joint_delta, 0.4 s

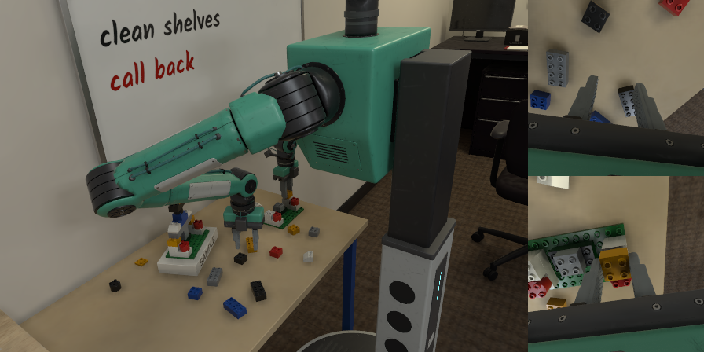R joints 75 45 -121 105 -116 53 -112, 460 -244 68, 0 1 -100, 8 -100 -1, 31. L joints 64 41 -114 127 47 -72 35, 324 153 112, 1 0 -100, -88 -47 0, 44. Torso joints 772. Base. Camera -375 888 817, 58 -69 -43, -79 -62 -6

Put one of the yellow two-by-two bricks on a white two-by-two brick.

R491495500489496494500490 L500500500499501500499500 B500500500
